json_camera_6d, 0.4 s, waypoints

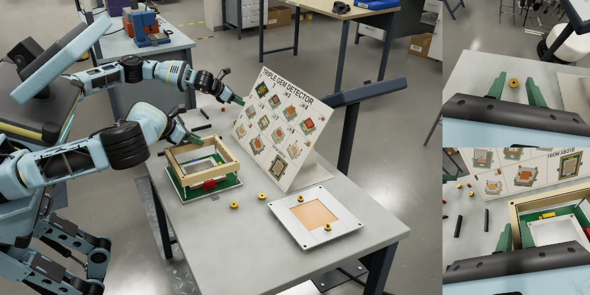R -79 -24 1248, 74 34 58, 40 48 -78, 18. L 91 -204 1570, 79 34 51, 30 51 -81, 42. Base. Camera 749, -5 -84 -54
{"right": {"position": [-0.079, -0.024, 1.248], "rotation": [0.547, -0.808, -0.219, 0.398, 0.481, -0.781], "gripper": 0.018}, "left": {"position": [0.091, -0.204, 1.570], "rotation": [0.533, -0.792, -0.297, 0.304, 0.507, -0.807], "gripper": 0.042}, "base": [0.000, 0.000, 0.000]}

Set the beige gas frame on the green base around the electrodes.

{"right": {"position": [-0.079, -0.021, 1.250], "rotation": [0.543, -0.813, -0.209, 0.398, 0.469, -0.788], "gripper": 0.000}, "left": {"position": [0.091, -0.204, 1.570], "rotation": [0.536, -0.791, -0.294, 0.304, 0.506, -0.807], "gripper": 0.042}, "base": [0.000, 0.000, 0.000]}
